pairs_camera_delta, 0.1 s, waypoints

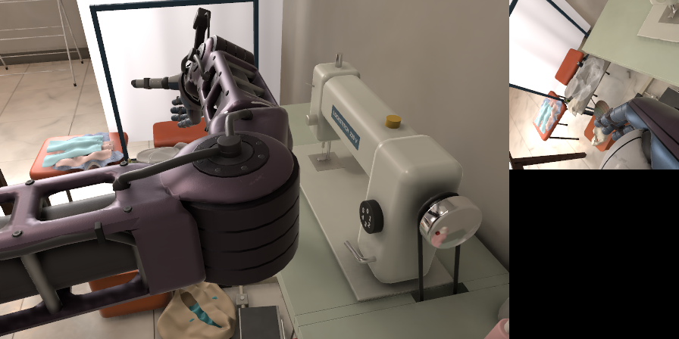R -155 -121 671, -90 -2 43, 42 19 89, 81, tips 13 -10 103, 18 89 104, 3 90 105, -11 90 102, -24 88 86. Camera 1337, -1 -81 -59

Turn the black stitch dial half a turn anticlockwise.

position x=+18 y=+13 z=+4 rotation rx=+2.1 ry=-5.1 rz=+17.2 thumb thumb_x=+0 thumb_y=+0 thumb_z=+0 index index_x=+0 index_y=+0 index_z=+0 ring ring_x=+0 ring_y=+0 ring_z=+0 little little_x=+0 little_y=+0 little_z=+0
